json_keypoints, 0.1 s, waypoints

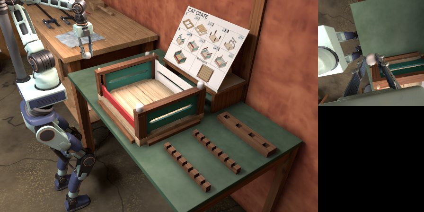R 292 -3 248, 2 1 -100, 100 7 2, 34. Base. Camera -226 -1555 1001, 45 68 -58, 83 -55 0
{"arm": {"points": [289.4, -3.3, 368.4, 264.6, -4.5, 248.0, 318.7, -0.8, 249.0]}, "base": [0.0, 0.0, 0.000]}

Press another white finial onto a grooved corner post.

{"arm": {"points": [289.8, -110.2, 413.1, 281.6, -111.9, 293.0, 301.7, -110.6, 293.3]}, "base": [0.0, 0.5, 0.000]}
